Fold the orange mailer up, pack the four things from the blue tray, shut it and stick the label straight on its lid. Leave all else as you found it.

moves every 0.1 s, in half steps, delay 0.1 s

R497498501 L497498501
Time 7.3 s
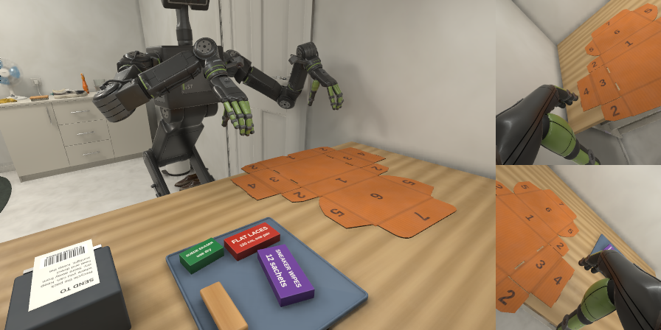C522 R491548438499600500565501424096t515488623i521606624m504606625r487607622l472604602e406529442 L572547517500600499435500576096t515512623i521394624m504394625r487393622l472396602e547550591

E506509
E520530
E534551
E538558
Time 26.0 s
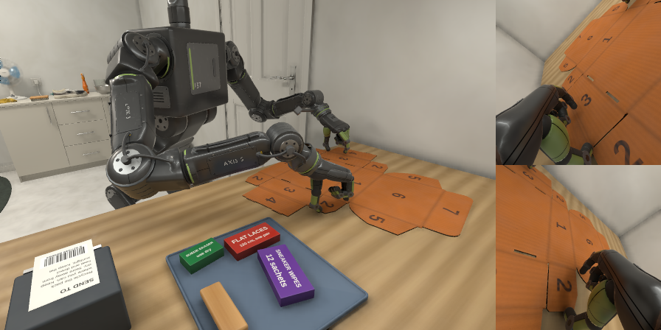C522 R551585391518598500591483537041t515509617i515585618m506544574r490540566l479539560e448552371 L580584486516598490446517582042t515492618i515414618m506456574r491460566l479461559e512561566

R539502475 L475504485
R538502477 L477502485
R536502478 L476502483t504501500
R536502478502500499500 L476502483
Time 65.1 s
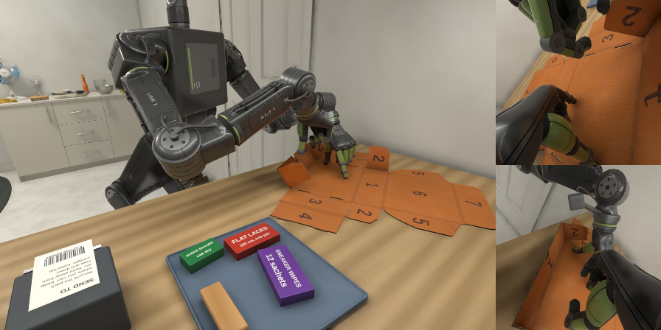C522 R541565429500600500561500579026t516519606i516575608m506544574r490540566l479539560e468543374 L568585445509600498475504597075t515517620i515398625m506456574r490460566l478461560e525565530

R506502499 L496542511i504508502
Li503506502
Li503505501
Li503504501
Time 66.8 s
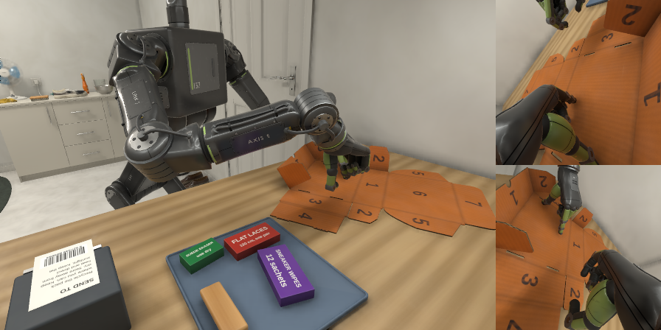C522 R556574386515599499571490569026t516519606i516575608m506544574r490540566l479539560e461542368 L568585445509600499475504597075t515516620i515396624m506456574r490460566l478461560e525565530

R551568468499506494500
R528564484498504496500 Li503498499
R510552497 Li503497499
R503526501 Li503496499
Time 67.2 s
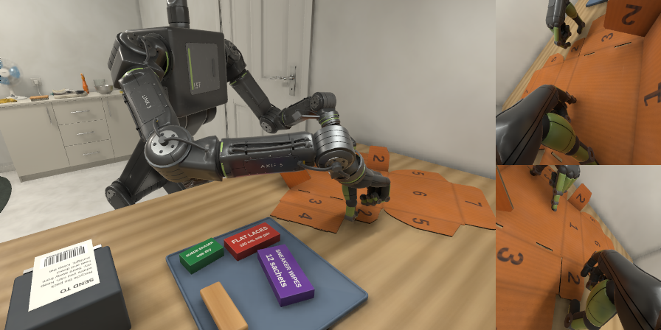C522 R563587381518598498573488567026t516519606i516575608m506544574r490540566l479539560e465545373 L568585445509600499475503597075t515516620i515397624m506456574r490460566l478461560e525565530

hold
Li503496499
hold
R503504501 Li503497499
R503506501 Li503497499
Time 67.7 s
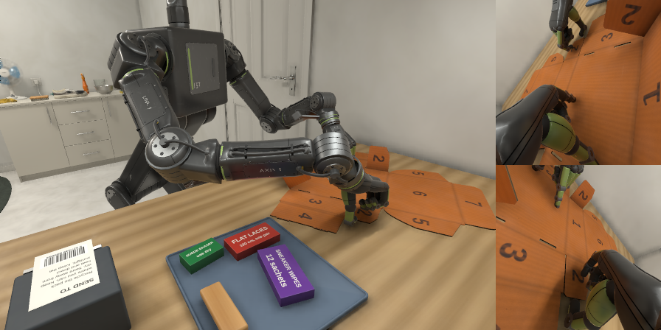C522 R563587382518598498573488567026t516519606i516575608m506544574r490540566l479539560e465545373 L568585445509600499475503597075t515516620i515395624m506456574r490460566l478461560e525564530

R503510501
R503510501
R503500501
hold
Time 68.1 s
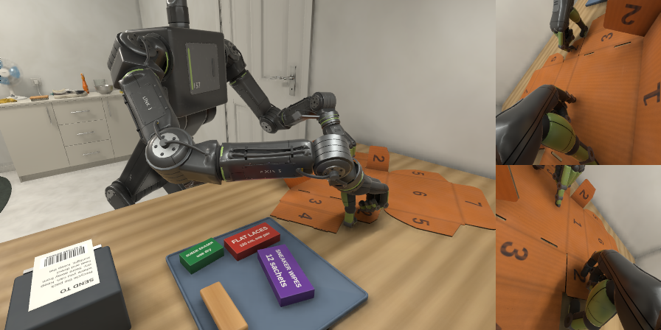C522 R563588382518598498573488567026t516519606i516575608m506544574r490540566l479539560e465546373 L568585445509600499475503597075t515516620i515395624m506456574r490460566l478461560e525564530

Li502496499
hold
hold
Li503496499
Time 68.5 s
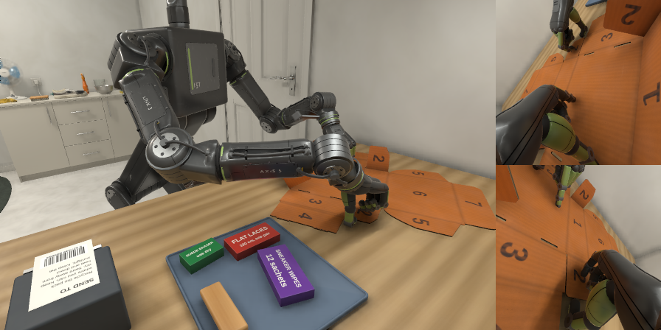C522 R563588382518598498573488567026t516519606i516575608m506544574r490540566l479539560e465546373 L568585445509600499475503597076t514516620i515394623m506456574r490460566l478461560e525564530

hold
R504502503
R504502505 Lt503500500i503498500
R505502506 Li503499500
R505502506
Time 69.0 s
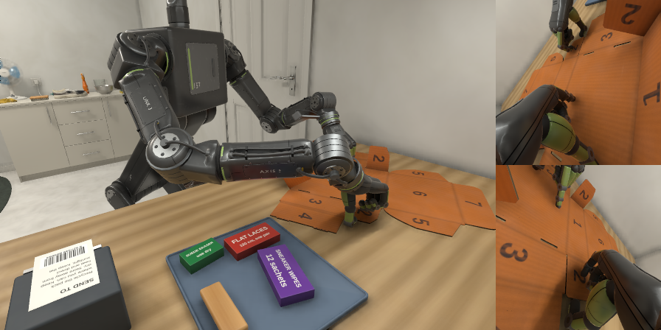C522 R563588382518598498573488567026t516519606i516575608m506544574r490540566l479539560e465546374 L568585445509600500475502597076t514516620i515392623m506456574r490460566l478461560e525564530

R504502505 Li503500500
R507502505
R508502507
R502502499 Li503501501
